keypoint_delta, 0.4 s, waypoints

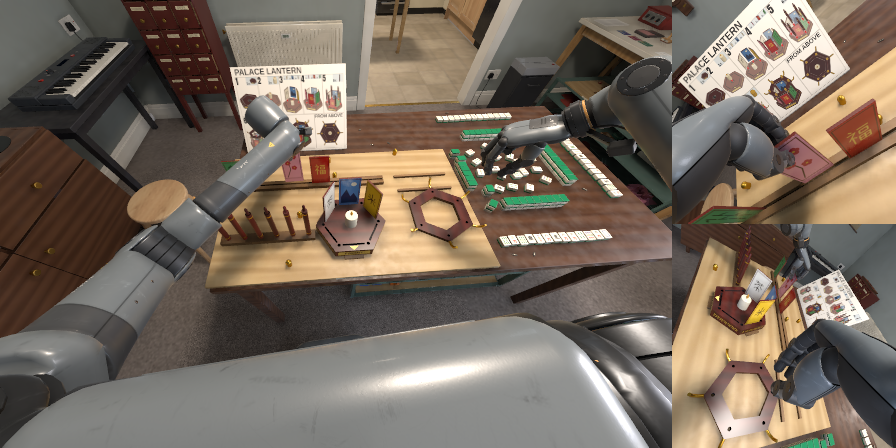R 380 378 392, 0 100 1, -90 -1 44, 11, tips 17 33 123, 25 60 125, 6 60 124, -13 40 67. L -148 488 572, 0 100 1, 8 1 -100, 0, tips 16 -40 123, 24 -55 124, 6 -55 124, -13 -40 59. Base. Head -8 58. Camera 645, 0 84 54, 100 0 0

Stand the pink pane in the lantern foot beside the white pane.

R501501501496499501503499497t500500500i500499500m500499500r500500500 L501498500502500500502500500t505470485i499516493m500515492r500500499 B499500500
